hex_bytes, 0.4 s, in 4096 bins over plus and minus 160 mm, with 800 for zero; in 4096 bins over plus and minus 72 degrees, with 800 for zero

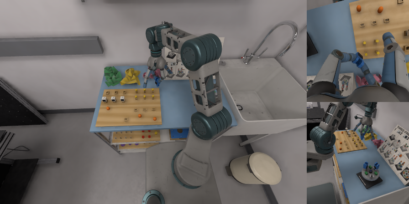R 26 564 547, 7 98 -17, -61 18 78, 21, tips 0 -19 156, 98 0 156, 0 21 156, -108 0 151. Base. Head -2 57. Camera 729, 0 83 55, 100 0 0

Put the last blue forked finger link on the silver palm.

40846F7F58108339D9F63800800800800800800800800800800800800800800800800800
